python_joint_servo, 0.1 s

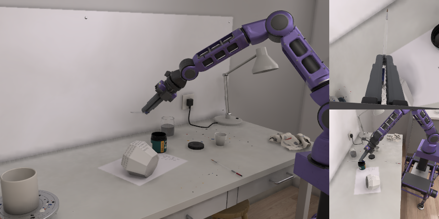R joints 69 37 35 94 -49 15 -88, 537 -461 965, 57 -40 -72, -79 -3 -61, 5. Torso joints 53. Camera 881 803 1312, -31 -92 -25, -95 31 2
arm.servo_j([1.198, 0.639, 0.604, 1.643, -0.850, 0.254, -1.535])
arm.gripper.move(0.005)
torso.move(0.053)

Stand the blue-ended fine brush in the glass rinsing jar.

arm.servo_j([1.348, 0.678, 0.703, 1.622, -0.758, 0.268, -1.573])
arm.gripper.move(0.006)
